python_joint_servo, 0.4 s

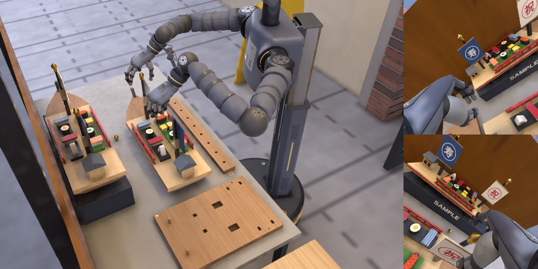R joints 77 28 -68 103 47 -79 49, 596 -31 274, 14 3 -99, 93 35 14, 82, tips 15 0 124, 24 97 126, 6 98 125, -10 40 66, -22 39 59. L joints 92 62 -72 118 59 -94 72, 535 290 337, 9 1 -100, -93 -35 -8, 13, tips 15 -33 124, 24 -61 125, 6 -61 125, -10 -40 66, -21 -39 59. Torso joints 724. Base. Camera 528 1386 1205, -10 -73 -67, -99 15 -1
right.servo_j([1.349, 0.483, -1.192, 1.793, 0.819, -1.373, 0.851])
right.gripper.move(0.082)
right.move_thumb(0.015, 0.000, 0.124)
right.move_index(0.024, 0.097, 0.126)
right.move_middle(0.006, 0.098, 0.125)
right.move_ring(-0.010, 0.040, 0.066)
right.move_little(-0.022, 0.039, 0.059)
left.servo_j([1.600, 1.081, -1.263, 2.065, 1.038, -1.638, 1.252])
left.gripper.move(0.013)
left.move_thumb(0.015, -0.033, 0.124)
left.move_index(0.024, -0.061, 0.125)
left.move_middle(0.006, -0.061, 0.125)
left.move_ring(-0.010, -0.040, 0.066)
left.move_little(-0.021, -0.039, 0.059)
torso.move(0.724)
base.move(0.000, 0.000, 0.000)

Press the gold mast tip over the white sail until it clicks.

right.servo_j([1.439, 0.434, -1.172, 1.707, 0.966, -1.487, 0.788])
right.gripper.move(0.046)
right.move_thumb(0.015, 0.021, 0.124)
right.move_index(0.024, 0.079, 0.126)
right.move_middle(0.006, 0.079, 0.125)
right.move_ring(-0.010, 0.040, 0.065)
right.move_little(-0.021, 0.039, 0.059)
left.servo_j([1.600, 1.080, -1.263, 2.065, 1.039, -1.639, 1.252])
